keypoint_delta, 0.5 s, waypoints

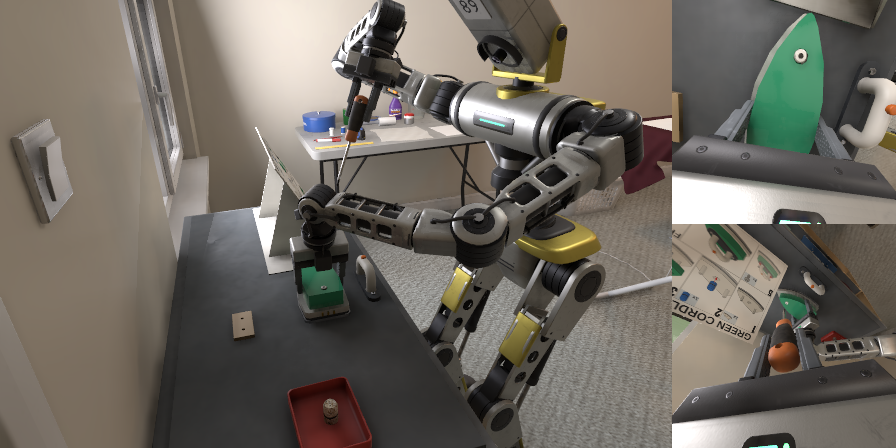R 40 202 977, -32 92 -24, 86 18 -47, 33. L -58 524 805, -5 98 21, 97 0 25, 78. Base. Camera 574, -2 43 90, 100 4 0

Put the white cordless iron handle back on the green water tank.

R500500500528506485472494515 L501494499521500505477500494 B500500500
